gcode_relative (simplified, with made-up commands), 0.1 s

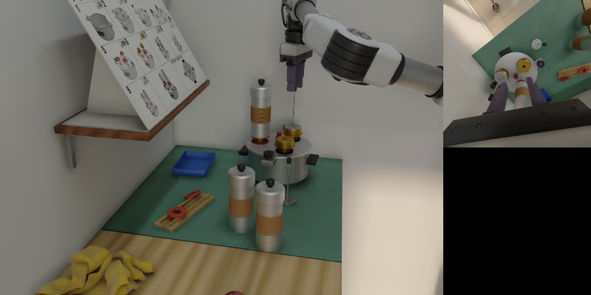R 713 -155 304, 0 -1 -100, 24 97 -1, 40. Base. Camera 466 1092 633, 33 -86 -38, -94 -35 -1

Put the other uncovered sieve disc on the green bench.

G91 G1 X3.3 Y-20.8 Z4.7 A0.1 B0.0 C-3.0 S39.7
